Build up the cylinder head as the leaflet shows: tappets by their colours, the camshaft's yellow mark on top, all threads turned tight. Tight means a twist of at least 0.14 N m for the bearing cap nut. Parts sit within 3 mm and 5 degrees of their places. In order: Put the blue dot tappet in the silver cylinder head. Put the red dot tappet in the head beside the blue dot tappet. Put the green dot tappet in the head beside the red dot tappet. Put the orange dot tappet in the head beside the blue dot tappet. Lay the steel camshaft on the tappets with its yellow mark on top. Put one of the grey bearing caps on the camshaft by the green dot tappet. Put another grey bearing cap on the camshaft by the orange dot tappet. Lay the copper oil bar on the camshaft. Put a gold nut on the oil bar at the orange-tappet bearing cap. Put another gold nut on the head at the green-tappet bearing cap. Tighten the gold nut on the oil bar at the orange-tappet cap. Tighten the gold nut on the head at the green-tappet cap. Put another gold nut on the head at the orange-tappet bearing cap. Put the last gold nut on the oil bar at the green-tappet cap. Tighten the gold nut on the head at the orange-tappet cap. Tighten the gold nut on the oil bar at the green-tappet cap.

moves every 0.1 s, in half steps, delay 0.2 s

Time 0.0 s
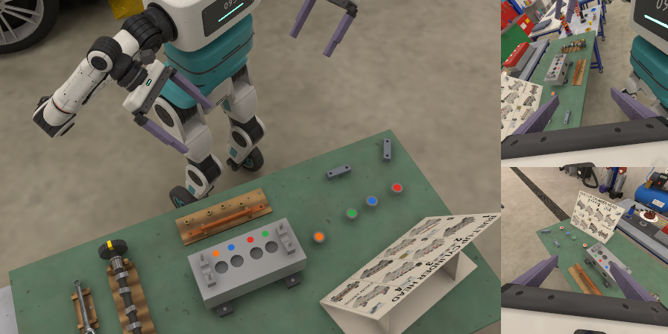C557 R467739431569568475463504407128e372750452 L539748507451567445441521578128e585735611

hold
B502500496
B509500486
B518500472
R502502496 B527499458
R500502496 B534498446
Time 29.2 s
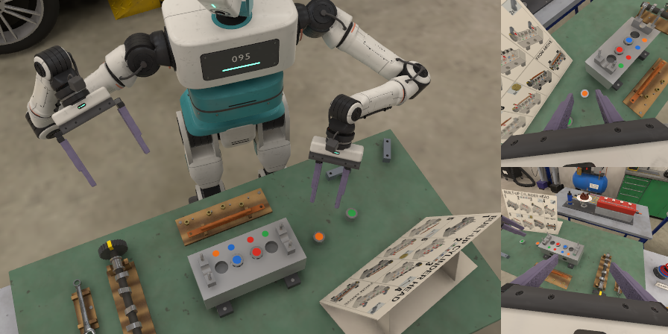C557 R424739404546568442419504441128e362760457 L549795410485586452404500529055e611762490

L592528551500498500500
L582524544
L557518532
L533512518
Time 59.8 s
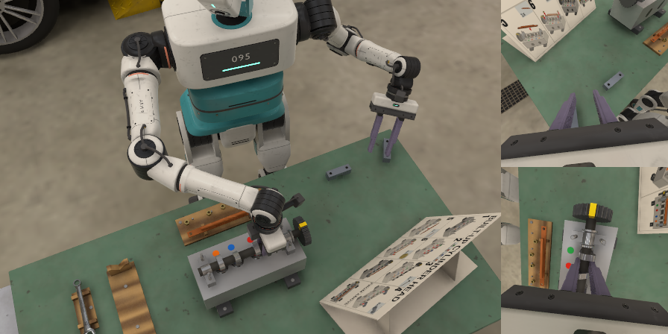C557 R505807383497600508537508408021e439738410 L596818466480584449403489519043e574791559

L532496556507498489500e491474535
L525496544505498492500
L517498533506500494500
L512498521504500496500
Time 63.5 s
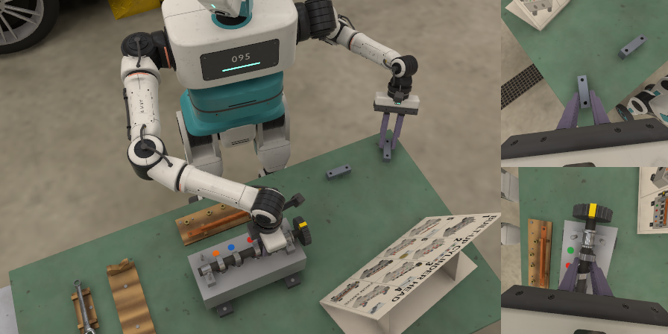C557 R505807383497600508537508408031e439738410 L606832478492589455401500516022e567788567

L500498500
R498498500 L500490498
R500490498498500502500 L497478492
R500472498 L494466474500496500500
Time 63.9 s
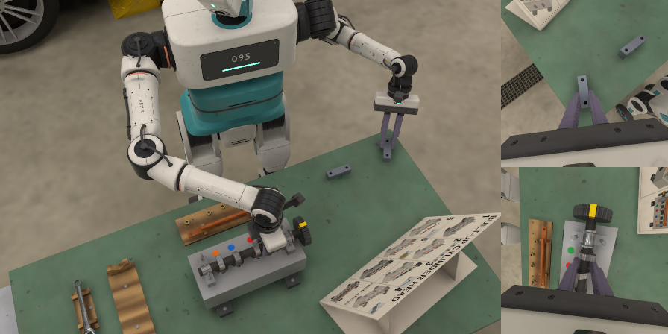C557 R505807383497600508537509408029e439738410 L606832478492589456401500516022e567788567

R500460498500500500500 L492456452500494500500
R496452498502500498500 L486448427500492500500
R486452503501500492513 L479446407498488500500
R465460515505502482500 L474446396498488500500e572514414
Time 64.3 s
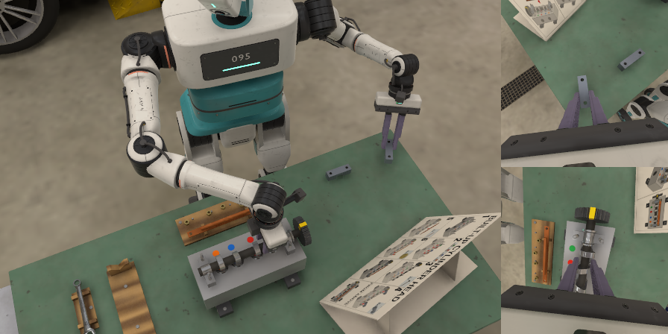C557 R505800383497600507537508408029e439735410 L605824471494589456401500513022e572788564

R442472524508502471500 L472446392498488500500e575508398
R420490534511504463500 L468446394498486500500e572498392
R409504543513504457500 L464448398498486500500e568484391
R409514543513504455500 L456450399498488500500e570464392
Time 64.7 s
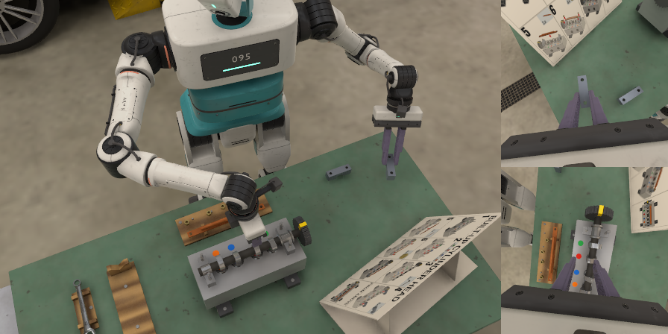C557 R496792386513599510537505407042e423734410 L599813448499589455400500504022e588790546

R423520538511502461500 L450450399498488502500e568448389
R446518526508502473500 L443454406498488502500e549448384
R469512516505500484500 L437456410498488502500e525460380
R486506507503500492500 L428460417496488502500e509460381
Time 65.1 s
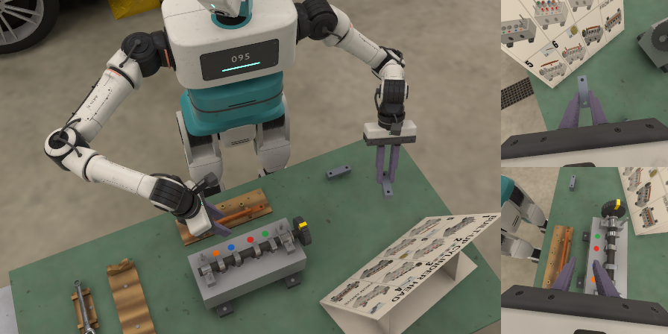C557 R478795395542589516535501407042e389743421 L590802427504590456400501494022e604783521

L416464424498488502500e501454382
R498502500 L407468431498488502500e489450382
L399470435498488502500e477446385
L392472446498488502500e465438388
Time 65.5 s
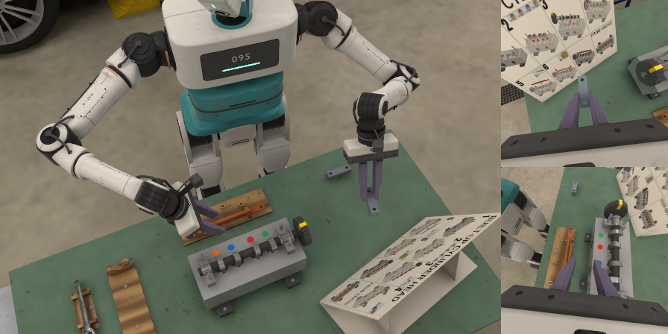C557 R475796396547587518535500406042e382745426 L574794410508589456401501484022e607773495

L388476454498488502500e458434395
L387480462498488502500e451430403
L387482466498488502500e441424410
L386484473500490502500e432418417
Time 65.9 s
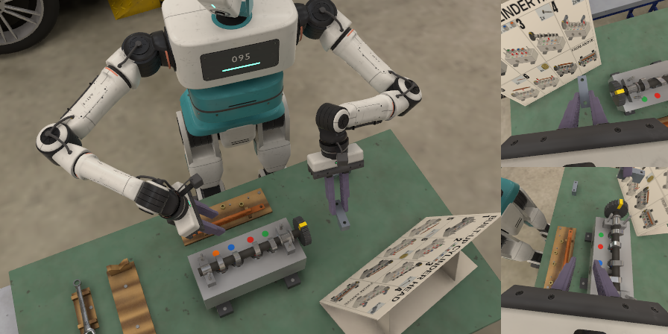C557 R475797396547587518535500406042e382745426 L551789398513589456404501474022e600761470

L388490478500490502500e424422427
L404500483498490502500e426452445
L427510487498492500500
L457514491500496502500
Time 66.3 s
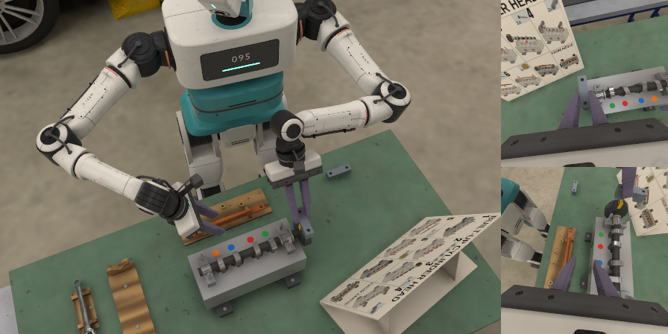C557 R475797396547587518535500406042e382745426 L527786392516589458406501465022e585744452

L482514495
L494508498
hold
hold
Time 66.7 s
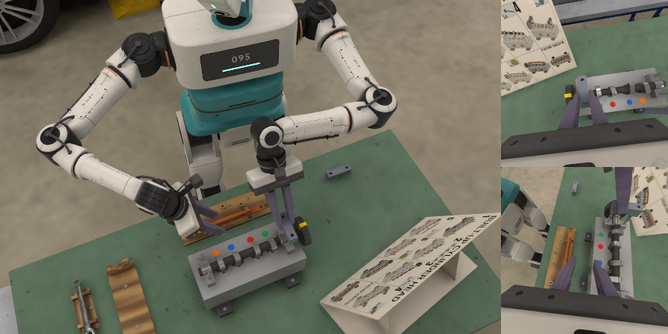C557 R475797396547587518535500406042e382745426 L519789391517589458407500462022e576742447

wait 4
R500502498
hold
hold
hold
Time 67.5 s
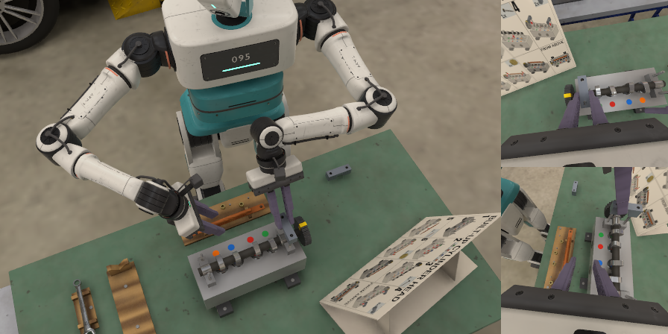C557 R475797396547587518535500406042e382745426 L518789391517589458407500463022e576743447

L500500502
L498502502500500498500
L498506500
L498508500
L500510500
